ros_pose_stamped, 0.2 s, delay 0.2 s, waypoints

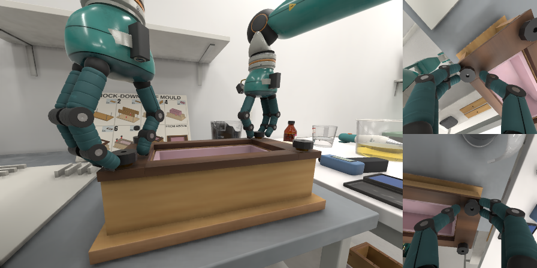R 557 -95 129, 3 -1 -100, 57 -82 3, 34, tips 0 -26 145, 12 25 146, -12 25 147. L 350 125 128, -1 1 -100, 94 -33 -1, 34, tips 0 26 145, 12 -25 147, -12 -25 146. Base. Head 7 9. Camera 196 11 173, 98 11 -15, 12 -99 0
right_pose: {position: {x: 0.5573, y: -0.0949, z: 0.1286}, orientation: {x: 0.955, y: 0.297, z: 0.012, w: 0.011}}
right_gripper: {position: 0.0344}
right_thumb: {thumb_x: 0.0000, thumb_y: -0.0264, thumb_z: 0.1455}
right_index: {index_x: 0.0115, index_y: 0.0249, index_z: 0.1465}
right_middle: {middle_x: -0.0115, middle_y: 0.0253, middle_z: 0.1469}
left_pose: {position: {x: 0.3496, y: 0.1251, z: 0.1285}, orientation: {x: -0.817, y: -0.577, z: 0.003, w: 0.007}}
left_gripper: {position: 0.0339}
left_thumb: {thumb_x: 0.0000, thumb_y: 0.0261, thumb_z: 0.1450}
left_index: {index_x: 0.0115, index_y: -0.0250, index_z: 0.1466}
left_middle: {middle_x: -0.0115, middle_y: -0.0249, middle_z: 0.1465}
base: {forward: 0.0000, left: 0.0000, turn_left: 0.000}
head: {pan: 0.116, tilt: 0.150}

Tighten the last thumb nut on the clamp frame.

right_pose: {position: {x: 0.5568, y: -0.0958, z: 0.1292}, orientation: {x: 0.849, y: 0.528, z: 0.011, w: 0.006}}
right_gripper: {position: 0.0346}
right_thumb: {thumb_x: 0.0000, thumb_y: -0.0249, thumb_z: 0.1454}
right_index: {index_x: 0.0115, index_y: 0.0245, index_z: 0.1464}
right_middle: {middle_x: -0.0115, middle_y: 0.0246, middle_z: 0.1468}
left_pose: {position: {x: 0.3493, y: 0.1263, z: 0.1288}, orientation: {x: -0.645, y: -0.764, z: 0.003, w: 0.005}}
left_gripper: {position: 0.0340}
left_thumb: {thumb_x: 0.0000, thumb_y: 0.0255, thumb_z: 0.1449}
left_index: {index_x: 0.0115, index_y: -0.0242, index_z: 0.1466}
left_middle: {middle_x: -0.0115, middle_y: -0.0246, middle_z: 0.1464}
base: {forward: -0.0001, left: 0.0000, turn_left: 0.000}
head: {pan: 0.114, tilt: 0.150}
